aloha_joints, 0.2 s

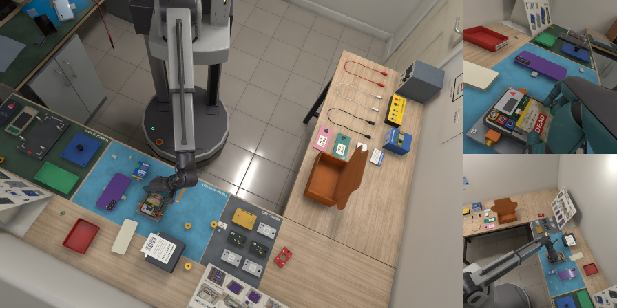R joints -6 72 199 -41 -79 137, 723 -63 30, 32 -11 -94, -40 -91 -3, 22, tips 17 19 108, 16 78 106, 7 33 72, -8 29 65, -17 31 58. Torso joints 710. Base. Camera 1043 124 1272, -40 10 -91, 0 99 11
[-0.103, 1.251, 0.199, -0.709, -1.379, 2.397, 0.23, 0.017, 0.019, 0.108, 0.016, 0.078, 0.106, 0.007, 0.033, 0.072, -0.008, 0.029, 0.065, -0.017, 0.031, 0.058, 0.710, 0.000, 0.000, 0.000]

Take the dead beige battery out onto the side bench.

[-0.103, 1.264, 0.196, -0.707, -1.389, 2.387, 0.08, 0.017, 0.037, 0.100, 0.019, 0.059, 0.098, 0.007, 0.033, 0.070, -0.009, 0.029, 0.064, -0.016, 0.031, 0.059, 0.710, 0.000, 0.000, 0.000]
